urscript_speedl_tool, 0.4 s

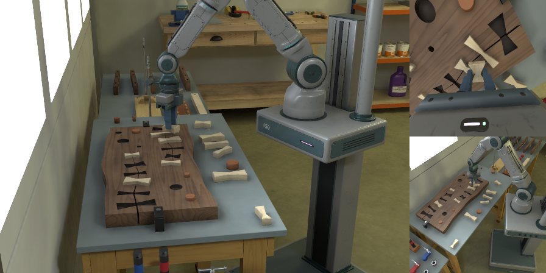R -120 630 1735, 1 100 0, 46 -1 89, 23. Base. Camera 723, 0 36 93, 100 0 0

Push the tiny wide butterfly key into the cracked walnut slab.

speedl(in_tool([-0.124, -0.203, 0.002, 0.01, 0.02, -0.54]), a=5)
rq_move(255)
set_base([0.000, 0.000, 0.000])
